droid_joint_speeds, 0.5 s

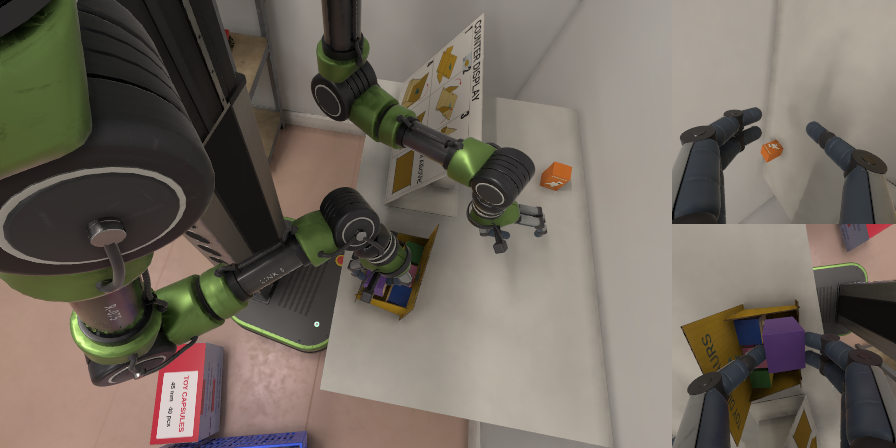R joints -49 -29 130 -32 -74 -129, 282 -77 141, 2 0 -100, -100 2 -2, 37, tips 0 -26 145, 12 28 146, -12 28 146. L joints -22 -3 107 -6 -96 36, 535 119 153, 74 20 -64, -62 -17 -77, 48, tips 0 33 145, 12 -32 146, -12 -32 146. Torso joints 739. Base. Camera 255 -287 844, -12 37 -92, 94 35 2

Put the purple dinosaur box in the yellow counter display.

[0.01, -0.02, -0.17, -0.01, 0.18, 0.11, 0.83, 0.000, 0.000, 0.000, 0.000, 0.000, 0.000, 0.000, 0.000, 0.000, 0.00, 0.00, 0.00, 0.00, 0.00, 0.00, 0.62, 0.000, 0.000, 0.000, 0.000, 0.000, 0.000, 0.000, 0.000, 0.000, 0.000, 0.000, 0.000, 0.000]
